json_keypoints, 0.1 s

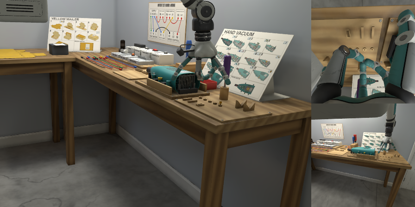R 706 -180 941, 9 0 -100, 81 58 7, 6, tips 0 -11 133, 106 -34 135, 6 9 133, -7 9 133, -104 -34 136. Base. Camera -25 -1149 1179, 46 84 -27, 88 -47 4
{"arm": {"points": [695.2, -179.7, 1061.0, 695.7, -187.6, 940.5, 716.8, -172.6, 942.4], "thumb": [0.0, -10.5, 132.6], "index": [106.0, -34.4, 134.6], "middle": [6.4, 9.1, 132.7], "ring": [-6.8, 9.0, 133.1], "little": [-103.7, -33.8, 136.3]}, "base": [0.0, 0.0, 0.000]}

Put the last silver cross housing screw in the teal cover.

{"arm": {"points": [677.3, -148.5, 1070.6, 686.3, -157.6, 950.8, 699.3, -139.9, 952.4], "thumb": [0.0, -9.2, 131.6], "index": [103.3, -33.3, 136.4], "middle": [5.6, 7.6, 131.2], "ring": [-4.8, 7.8, 131.3], "little": [-103.4, -34.5, 136.8]}, "base": [0.0, 0.1, 0.000]}
